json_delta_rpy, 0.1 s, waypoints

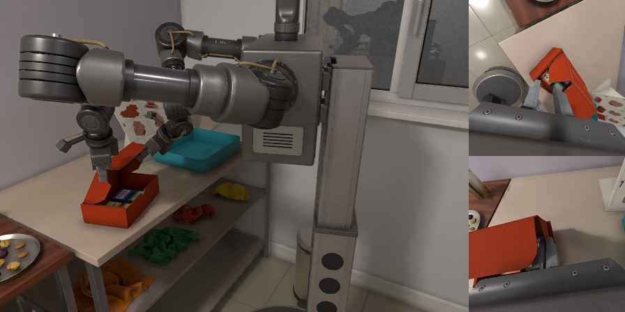R 538 -74 141, 75 0 -66, -2 -100 -1, 1. L 522 182 205, 25 -29 -92, 50 -78 38, 26. Base. Camera -32 982 649, 20 -89 -40, -98 -22 -1

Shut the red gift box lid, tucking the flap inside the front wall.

{"right": {"position": {"x": -1.1, "y": -1.2, "z": -0.5}, "rotation": {"roll": 0.2, "pitch": 0.8, "yaw": -0.1}}, "left": {"position": {"x": 6.0, "y": -14.7, "z": 18.4}, "rotation": {"roll": -2.3, "pitch": 11.4, "yaw": 13.0}, "grip": 0.47}, "base": {"forward": 0.1, "left": 0.0, "turn_left": 0.0}}
